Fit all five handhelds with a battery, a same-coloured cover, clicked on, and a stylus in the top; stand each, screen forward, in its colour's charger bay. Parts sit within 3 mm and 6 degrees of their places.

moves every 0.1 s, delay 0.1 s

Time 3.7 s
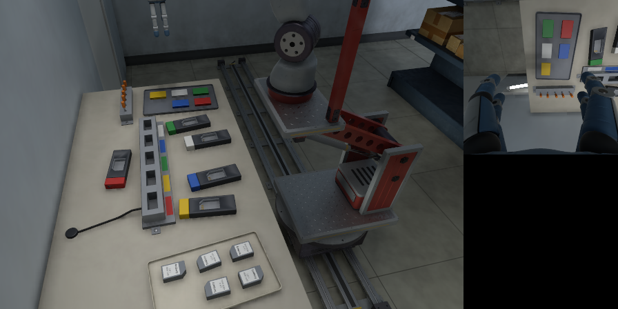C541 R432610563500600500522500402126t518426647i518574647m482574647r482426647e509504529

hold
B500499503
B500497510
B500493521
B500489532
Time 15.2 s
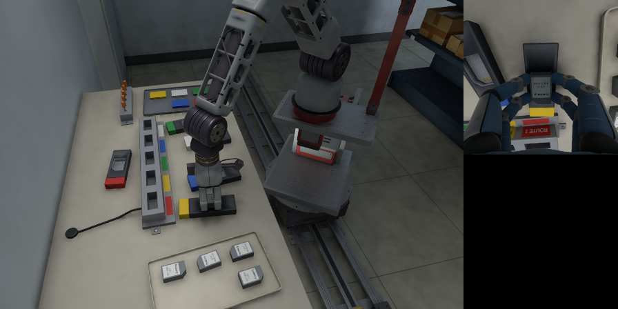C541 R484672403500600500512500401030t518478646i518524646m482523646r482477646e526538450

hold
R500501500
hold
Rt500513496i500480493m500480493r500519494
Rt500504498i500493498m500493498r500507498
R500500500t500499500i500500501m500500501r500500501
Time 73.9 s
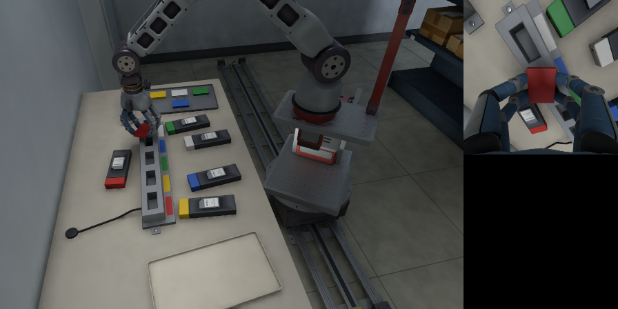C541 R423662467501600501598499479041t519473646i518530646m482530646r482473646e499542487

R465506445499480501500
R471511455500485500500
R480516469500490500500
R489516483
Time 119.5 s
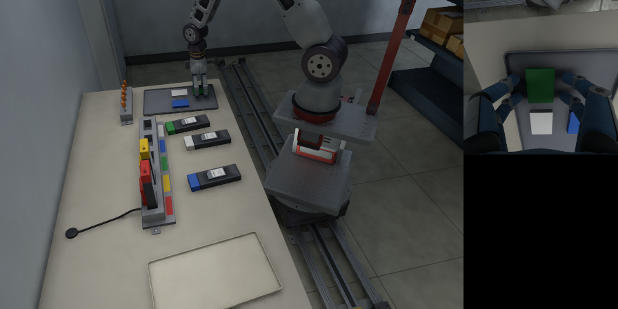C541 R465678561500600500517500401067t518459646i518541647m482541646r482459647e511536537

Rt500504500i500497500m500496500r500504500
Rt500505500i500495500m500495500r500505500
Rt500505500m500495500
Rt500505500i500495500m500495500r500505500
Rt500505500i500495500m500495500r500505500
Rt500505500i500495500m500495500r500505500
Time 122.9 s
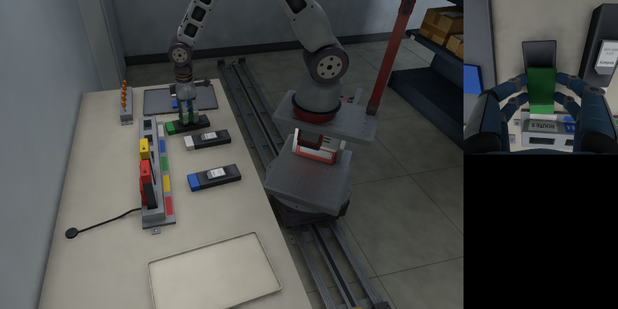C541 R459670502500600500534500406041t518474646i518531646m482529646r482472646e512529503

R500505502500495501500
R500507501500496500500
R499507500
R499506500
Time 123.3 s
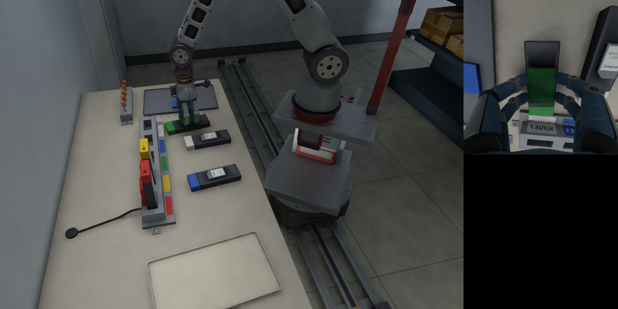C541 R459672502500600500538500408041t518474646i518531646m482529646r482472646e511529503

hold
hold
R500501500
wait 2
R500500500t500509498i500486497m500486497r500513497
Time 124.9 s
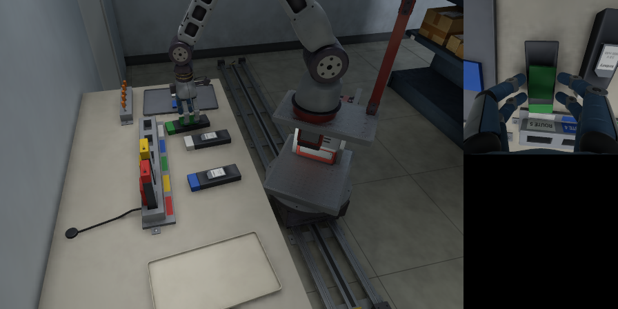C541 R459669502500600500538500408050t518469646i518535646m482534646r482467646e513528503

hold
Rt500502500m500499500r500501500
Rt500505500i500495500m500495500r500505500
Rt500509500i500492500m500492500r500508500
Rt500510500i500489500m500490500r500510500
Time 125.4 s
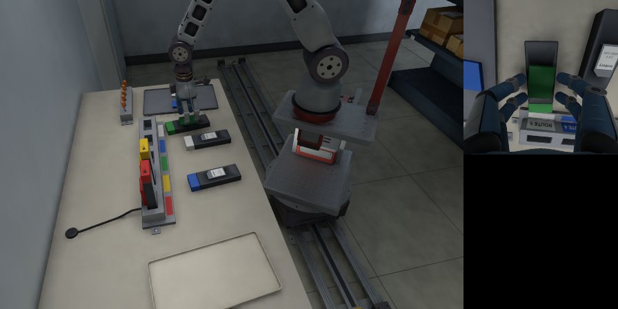C541 R459669502500600500538500408046t518471646i518532646m482531646r482470646e513528503

Rt500510500i500489500m500489500r500511500
Rt500504500i500494500m500494500r500504500
Rt500503500i500495500m500496500r500504500
Ri500499500m500499500r500501500
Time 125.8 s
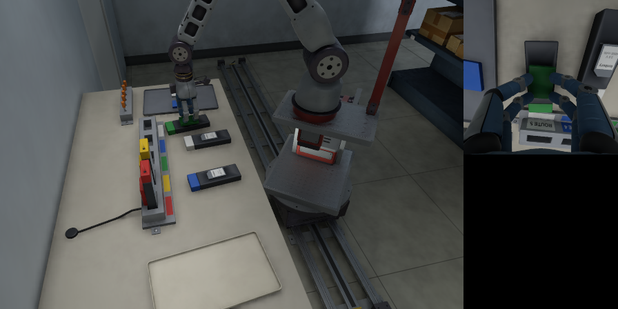C541 R459669502500600500538500408025t518481646i518521646m482521646r482479646e513528503

Rt500505498i500492498m500493498r500508498
Rt500501500i500499500m500500501r500500501
Ri500499500m500500501r500501500
R500501500t500506498i500491497m500492497r500508497
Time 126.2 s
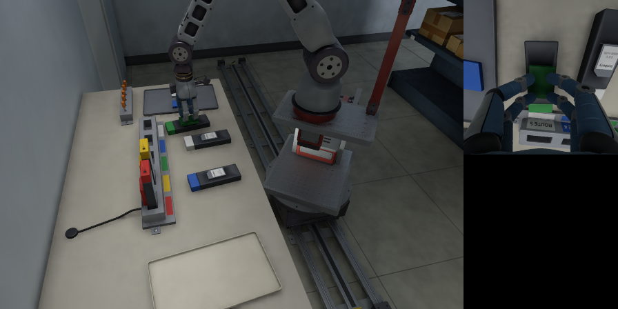C541 R459669502500600500538500408018t518483646i518517646m482518646r482483646e513528503

Rt500499500i500500501m500499500r500499500
R500502500t500498501r500498501
Ri500505502
hold
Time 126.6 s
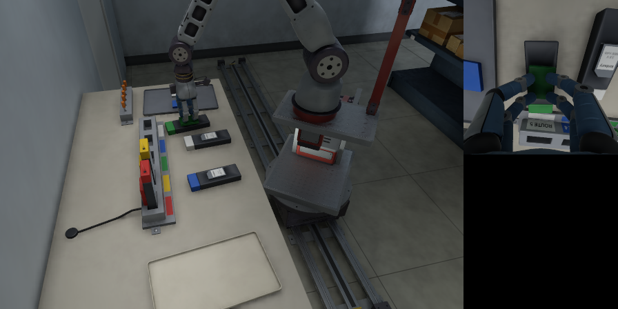C541 R459670502500600500538500408018t518483646i518516646m482517646r482483646e513528503

R500502500
R499506499
R500509499
R500512500
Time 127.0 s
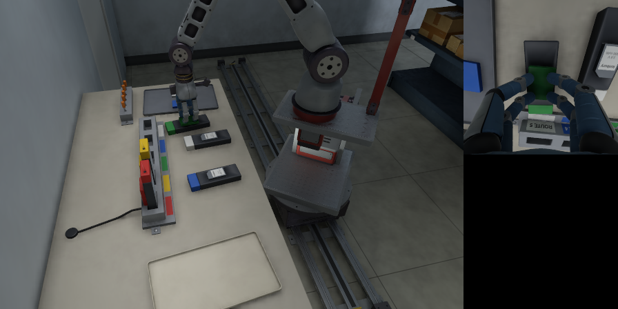C541 R459670502500600500538500408020t518482647i518518646m482517646r482482646e512529503

R500513500m500501501
R500514500
R500512499t500502499i500496499m500496499r500504499
R500504499t500507498i500489497m500489497r500511497
R500496499t500513495i500482493m500482493r500518493
R500494500t500515495i500481492m500481492r500519492
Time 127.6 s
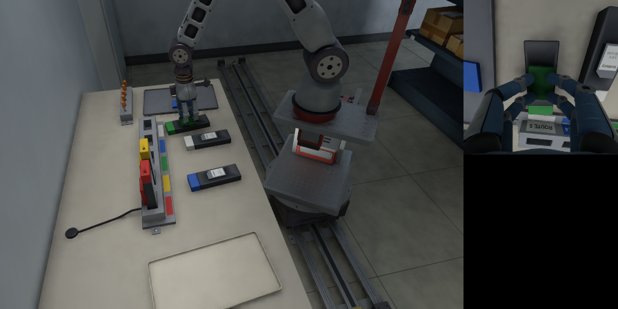C541 R459671502500600500538500408016t519483645i518515645m482515645r482486645e512529503

R500495500500500500500t500493503i500509504m500510504r500490504
Rm500512505
Rr500489504
hold
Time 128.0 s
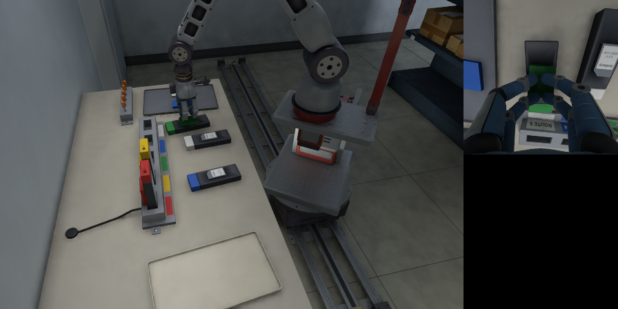C541 R459669502500600500538500408011t519485646i518512645m482513645r482487645e513528503

Rt500499500m500501500r500499500
R496500498t500497500i500504500m500504500r500496500
R489500496t500494500i500507500m500507500r500493500
R483501494499500503500t500491500i500510500m500510500r500490500
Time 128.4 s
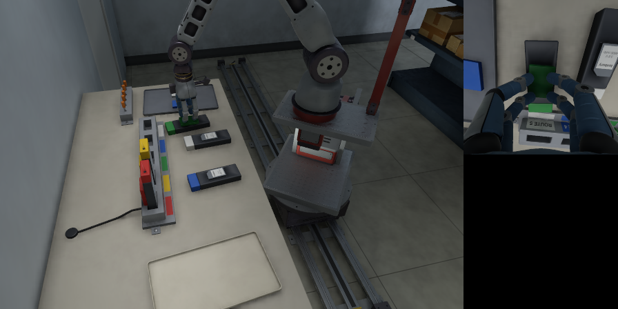C541 R458669501500600500538500408021t519481647i518518647m482518647r482482647e513528503

R480501493497501507500t500489500i500511500m500511500r500489500
R479501492495502511500t500489500i500512500m500512500r500488500
R479501492494502514500t500489500i500512500m500512500r500488500
R479502492495502514500t500490500i500510500m500510500r500490500
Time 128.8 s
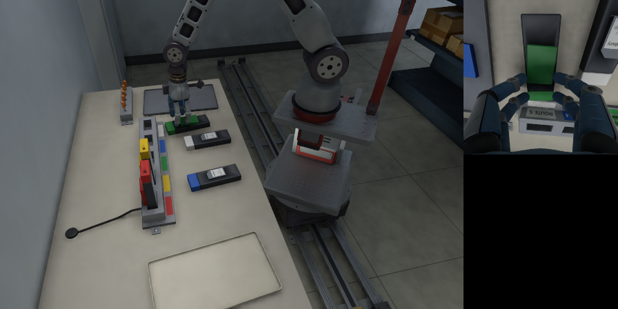C541 R450669498491600496537500407045t519469647i518530647m482530647r482470647e511530502

R479503492495502514500m500507500r500493500
R482508493496502510500t500497500
R488513497498501506500
R493515498
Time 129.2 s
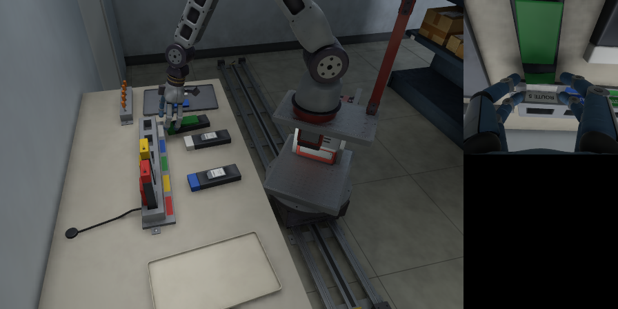C541 R441671495473596490534500406064t519460647i518540647m482540647r482460647e509531503

R497511499
R499506499
hold
hold
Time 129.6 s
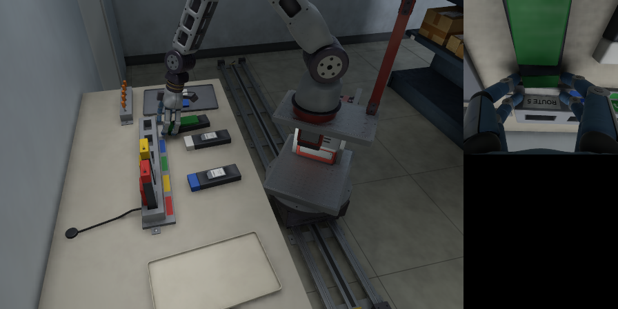C541 R439676494471595490534500406064t519460647i518540647m482540647r482460647e506534502

hold
Rt500503500i500497500m500498500r500502500
Rt500506500i500495500m500494500r500506500
Rt500505500m500491500r500509500
Rt500505500i500495500m500495500r500505500
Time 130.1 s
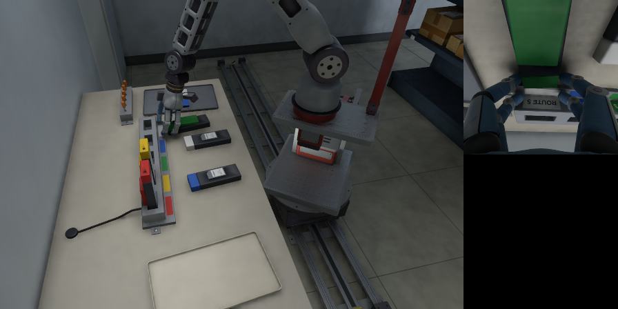C541 R439676494471595490534500406057t519464647i518536647m482536647r482464647e505534502

Rt500500499i500495500m500495500r500505500
Rt500504499i500494499m500496499r500504499
Rt500509499i500488498m500490498r500510498
Rt500514498i500483496m500485496r500515496
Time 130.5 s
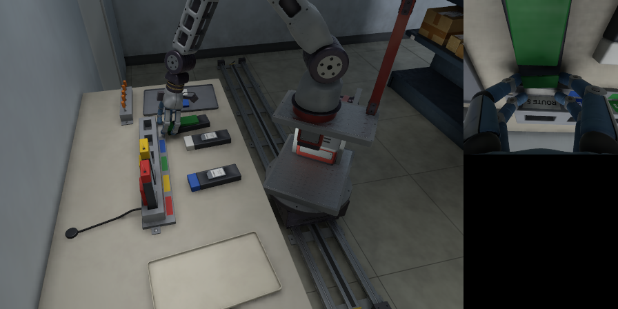C541 R439676494471595490534500406055t519464646i518535647m482531646r482469646e506534502

R500497500i500483496
R500489500t500515497i500480495m500489497r500511497
R499480499500500499500m500495499r500505499
R499473499501500496500t500514497m500498500r500502500
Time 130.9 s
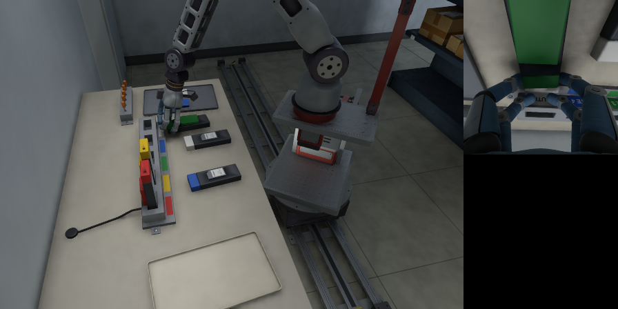C541 R439673494471595490534500406053t519466647i518535647m482516643r482484643e507533502

R498470499503500492500t500512497i500482496m500502501r500498501
R498469500504500490500t500510498i500486497m500505502r500495502
R498471500505500488500t500508499i500488498m500507502r500493502
R498472501505500487500i500489498m500506502r500494502
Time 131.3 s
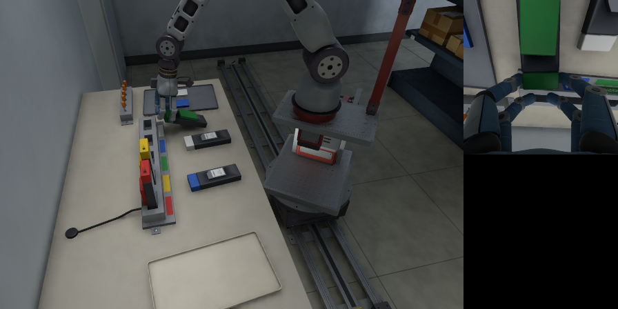C541 R439661494482598493534500406053t519466647i518535647m482518644r482482644e513529501

R499475501504501488500t500509499i500487498m500502501r500498501
R499479500503501491500t500512498i500483497m500497499r500503499
R499482499502500494500t500514497i500481496m500493498r500507498
R499483499501499496500t500513497i500482496m500495498r500505498
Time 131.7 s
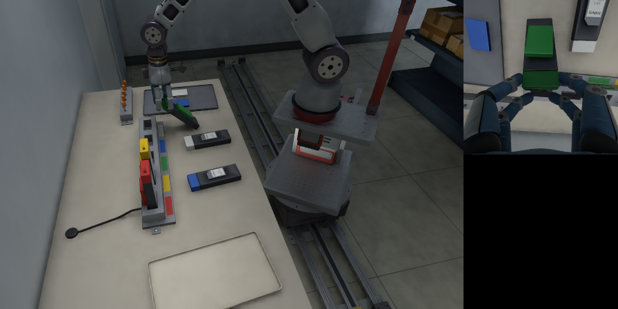C541 R439651494497600499534500406053t519466647i518535647m482520644r482480644e514528500

R500483500t500511498i500484497m500500499r500499500
R500484500500500499500t500509498i500487497m500505501r500495501
R500486500t500507499i500490498m500507502r500493502
R500490499
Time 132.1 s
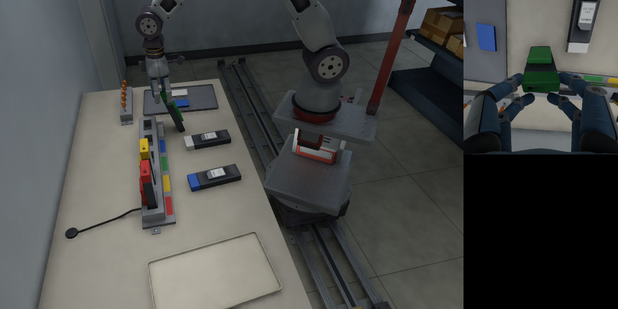C541 R439645494499600499534500406053t518466647i518535647m482519644r482480644e516526500

Rt500510498i500485497m500500501r500501500
R500498500t500514497i500480496m500493498r500508498
Ri500479495m500491497
Rt500515497m500493498r500506498
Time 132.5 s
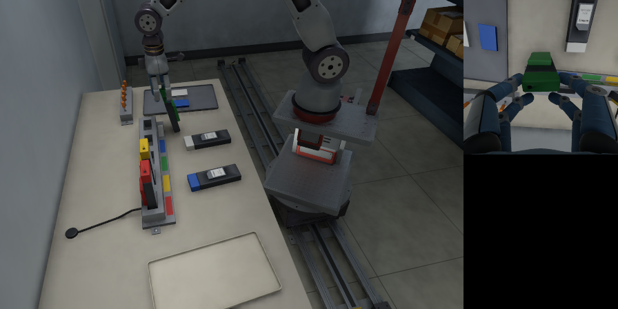C541 R439643494499600499534500406053t518466647i518535647m482519644r482482644e517526500

R500498500t500519495i500473493m500492497r500508497
R500493499t500525492i500464488m500485494r500515493
R500485495t500524493i500465489m500488495r500512495
R500475487t500522494i500469491m500496499r500504499
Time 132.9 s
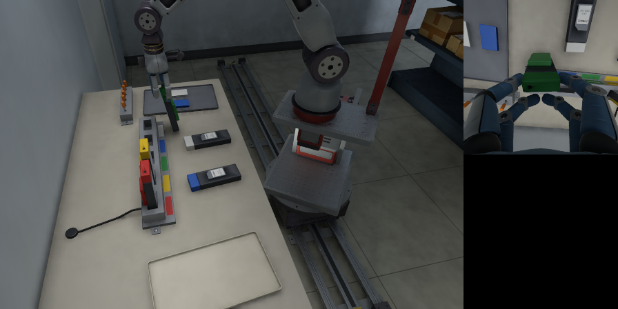C541 R439641494499600499534500406052t518467647i518535647m482507640r482493639e517525500

R499472479500505500500t500518496i500473493m500503502r500497502
R498476474500516500500t500515497i500477495m500506503r500494503
R499485473500527500500t500513497i500480496m500508503r500492503
R499490477500535501500t500512498i500482497m500508503r500492503
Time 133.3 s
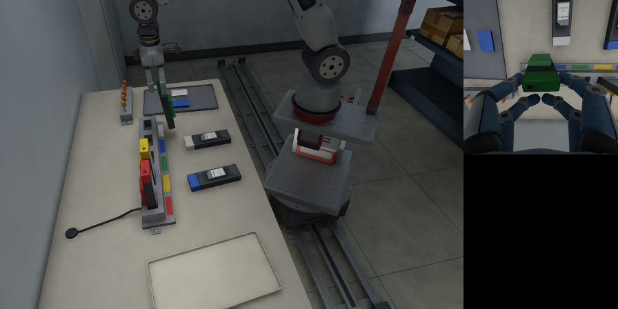C541 R438631483499600500514500401053t518466647i518535647m482511642r482489642e522523496

R499494481500539502500i500482496
R499495483500541502500t500515497i500478495m500500499r500500499
R500496484501541502500t500518495i500473493m500494497r500506497
R499496484501540501500m500493497r500507497
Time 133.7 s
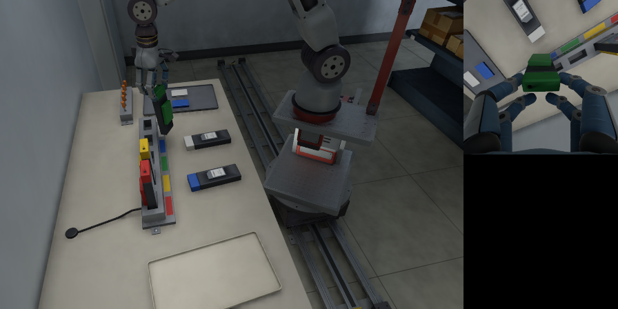C541 R438629477497600501464500407053t518467647i518535647m482515643r482485643e523523494

R499497484501540501500t500518495i500472492
R499497485501540501500i500473493m500498500r500502500
R500497486501541502500t500516496i500475494m500502501r500498501
R499498486501541501500t500514497i500478495m500504502r500496502
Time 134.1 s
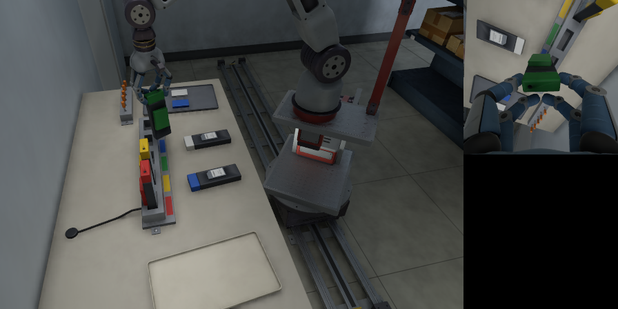C541 R438628470497600505419500442052t518467647i518535647m482509641r482491641e522523490

R499498486502540501500t500513497i500479495m500506502r500495502
R499499485502540500500i500480496r500495502
R499497485501541500500
R498498485501541500500t500515496i500477494m500499499r500501499
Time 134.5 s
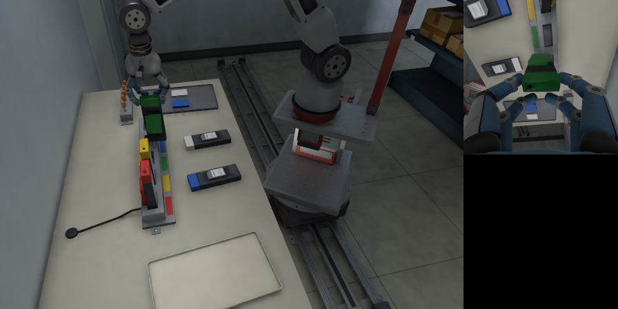C541 R438628464500600509400500497053t518467647i518535647m482515643r482485643e520525486

R499498485502540500500t500518495i500472492m500494497r500507497
R499499485502540500500t500519495i500471492m500492497r500508497
R499499485501540499500
R499499484501541499500i500473493m500499500r500501500
